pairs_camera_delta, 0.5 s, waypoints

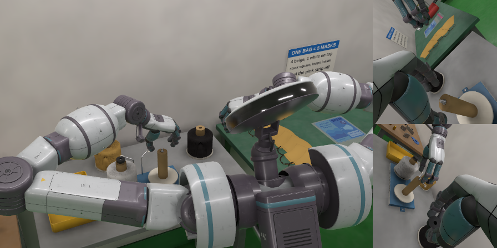R 173 13 1556, -18 66 73, -97 -25 -2, 22, tips 21 35 153, 34 76 155, 9 79 154. L -90 74 1566, -8 63 78, -90 29 -33, 58, tips 21 -19 153, 34 -98 155, 9 -97 155. Camera 1119, 0 -83 -55

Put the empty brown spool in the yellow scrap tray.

R: position x=+0 y=+0 z=+0 grip=-15 thumb thumb_x=+2 thumb_y=+12 thumb_z=-3 index index_x=-2 index_y=-8 index_z=-2 middle middle_x=+0 middle_y=-5 middle_z=-2 | L: position x=+2 y=+32 z=+21 grip=-3 thumb thumb_x=+0 thumb_y=-1 thumb_z=+0 index index_x=+0 index_y=+2 index_z=+0 middle middle_x=+0 middle_y=+1 middle_z=+0
